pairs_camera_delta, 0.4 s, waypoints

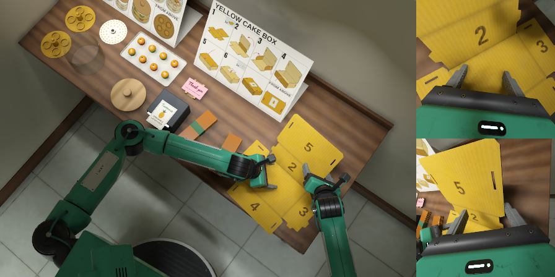R 373 115 1594, 3 -48 88, 90 39 19, 81. L 232 133 1687, 63 20 75, 7 95 -32, 79. Base. Camera 1670, -5 -31 -95

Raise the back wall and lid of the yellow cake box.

R: position x=-22 y=+19 z=-20 rotation rx=+3.7 ry=-1.7 rz=-17.9 grip=-1 | L: position x=+0 y=+7 z=+15 rotation rx=+0.0 ry=-1.4 rz=+2.0 grip=+1 | base forward=+0 left=+0 turn_left=+0.0
